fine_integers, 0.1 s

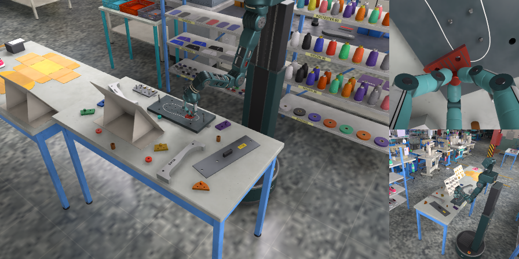R 490 -94 82, 1 0 -100, -66 75 -1, 9, tips 0 -12 152, 12 7 152, -11 6 152. Base. Camera 1611 1010 1204, -56 -54 -62, -69 72 -1
49009,-9428,8244,-11042,29288,-26,869,0,-1168,15157,1186,684,15186,-1088,628,15164,0,0,0

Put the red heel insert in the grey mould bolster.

45621,-9676,7538,-9923,29815,-64,0,0,293,14310,-703,-509,13898,703,-466,13974,0,0,0
